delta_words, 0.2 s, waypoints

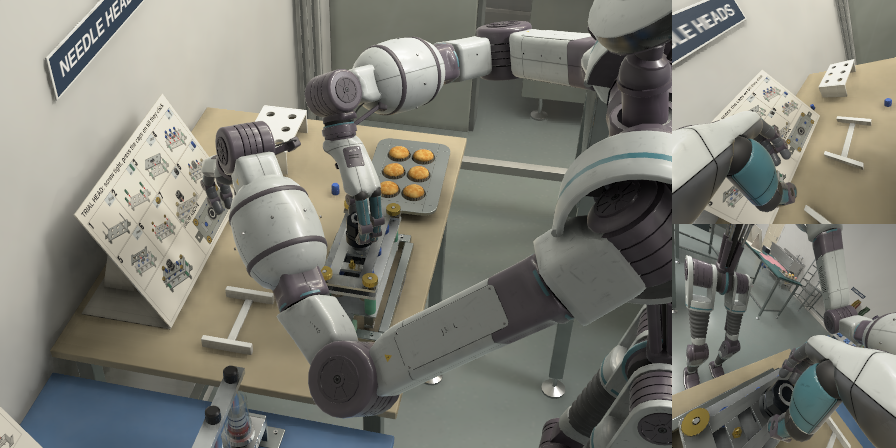R 18 1176 1423, -3 100 -2, 28 -1 -96, 65, tips 21 16 153, 34 100 155, 9 101 154. L -232 1157 1440, 0 100 0, 61 0 -80, 38, tips 21 -29 153, 34 -87 154, 9 -87 154. Base. Camera 1349, -2 64 77, 100 3 0

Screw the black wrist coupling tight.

R right 0 ccw 4 close 17t500510500i500490500m500490500 L right 1 up 1 close 1t500500500i499500500m500500500 B500500500
